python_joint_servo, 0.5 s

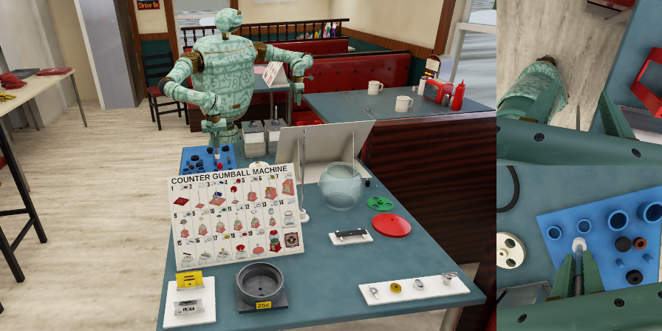R joints 83 53 -80 75 -130 102 19, 559 -393 142, 1 1 -100, -49 -87 -1, 12. L joints 74 60 -70 122 118 -117 -20, 413 265 179, 0 1 -100, 87 -49 0, 56. Torso joints 302. Base. Camera 1827 -1095 778, -73 51 -46, 59 81 -4
right.servo_j([1.442, 0.921, -1.390, 1.306, -2.269, 1.772, 0.339])
right.gripper.move(0.012)
left.servo_j([1.296, 1.043, -1.223, 2.130, 2.063, -2.046, -0.354])
left.gripper.move(0.056)
torso.move(0.302)
base.move(0.000, 0.000, 0.000)

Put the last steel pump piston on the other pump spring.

right.servo_j([1.538, 0.864, -1.389, 1.655, -2.329, 1.967, 0.646])
right.gripper.move(0.000)
